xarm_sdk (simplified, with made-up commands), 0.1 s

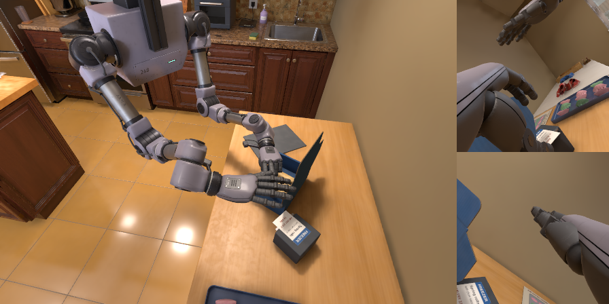R 697 -98 289, 44 37 -82, 63 52 57, 29, tips 56 104 74, 30 143 97, 5 154 102, -20 144 98, -44 121 87. L 620 49 164, 53 -47 -71, -53 47 -70, 66, tips 15 -6 124, 24 -87 125, 5 -87 125, -11 -40 66, -27 -38 59. Base. Camera 902 -425 858, -51 49 -71, 70 72 0
right.set_servo_cartesian([697.1, -97.8, 289.4, 144.9, -0.3, 129.8])
right.set_gripper_position(260)
right.move_thumb(56.2, 104.1, 73.9)
right.move_index(30.3, 143.3, 96.7)
right.move_middle(5.0, 153.6, 102.2)
right.move_ring(-20.1, 144.5, 97.5)
right.move_little(-44.0, 120.9, 87.0)
left.set_servo_cartesian([620.1, 49.0, 164.4, -135.2, -0.1, -131.7])
left.set_gripper_position(585)
left.move_thumb(14.6, -6.0, 124.2)
left.move_index(24.1, -86.8, 125.4)
left.move_middle(5.0, -87.3, 125.5)
left.move_ring(-11.3, -39.9, 65.9)
left.move_little(-27.1, -37.7, 59.1)
base.move(0.0, 0.0, 0.0)

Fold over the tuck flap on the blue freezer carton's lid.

right.set_servo_cartesian([696.5, -96.8, 288.9, 144.9, -0.3, 129.8])
right.set_gripper_position(269)
right.move_thumb(56.6, 102.9, 73.9)
right.move_index(30.5, 143.3, 96.4)
right.move_middle(5.0, 153.5, 102.2)
right.move_ring(-19.6, 144.3, 97.4)
right.move_little(-44.1, 123.1, 84.8)
left.set_servo_cartesian([619.3, 50.1, 164.2, -135.2, -0.1, -131.7])
left.set_gripper_position(590)
left.move_thumb(14.8, -5.3, 124.2)
left.move_index(24.3, -86.4, 125.4)
left.move_middle(5.0, -86.7, 125.5)
left.move_ring(-11.5, -39.9, 65.3)
base.move(-20.6, 43.3, 4.3)
